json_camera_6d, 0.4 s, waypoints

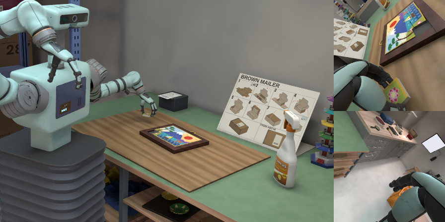R -284 -81 1256, -4 95 32, 90 18 -40, 81, tips 13 -10 103, 18 89 104, 3 90 105. L -105 14 2478, -5 95 32, -91 -17 38, 40, tips 13 -13 104, 18 -65 105, 3 -66 105. Base. Camera 874, 5 -95 -32
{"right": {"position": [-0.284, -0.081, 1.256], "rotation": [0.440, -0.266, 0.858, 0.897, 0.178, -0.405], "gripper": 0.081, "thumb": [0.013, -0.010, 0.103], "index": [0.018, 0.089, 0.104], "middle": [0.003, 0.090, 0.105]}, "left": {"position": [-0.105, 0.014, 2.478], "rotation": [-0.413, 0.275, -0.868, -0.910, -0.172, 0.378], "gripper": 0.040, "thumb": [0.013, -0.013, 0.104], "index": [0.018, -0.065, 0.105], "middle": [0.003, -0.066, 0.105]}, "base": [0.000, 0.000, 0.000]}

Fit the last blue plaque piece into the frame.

{"right": {"position": [-0.284, -0.081, 1.256], "rotation": [0.440, -0.267, 0.858, 0.897, 0.177, -0.405], "gripper": 0.081, "thumb": [0.013, -0.010, 0.103], "index": [0.018, 0.089, 0.104], "middle": [0.003, 0.090, 0.105]}, "left": {"position": [-0.097, 0.026, 2.438], "rotation": [-0.776, 0.163, -0.610, -0.629, -0.278, 0.726], "gripper": 0.025, "thumb": [0.013, -0.024, 0.103], "index": [0.018, -0.059, 0.104], "middle": [0.003, -0.061, 0.104]}, "base": [0.000, 0.000, 0.000]}
